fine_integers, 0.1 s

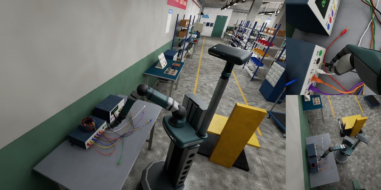R 579 -343 61, 84 3 -55, -46 -51 -73, 0, tips 14 37 124, 17 58 126, 7 45 62. Base. Camera 698 741 1108, -33 -79 -51, -94 34 8
57912,-34344,6062,-20897,11720,-11062,0,1422,3713,12386,1657,5784,12552,675,4490,6234,0,0,0

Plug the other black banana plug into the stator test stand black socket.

58193,-34899,5402,-20889,11828,-11003,31,1673,4812,12087,1807,4633,12151,671,4490,6222,25,0,-5
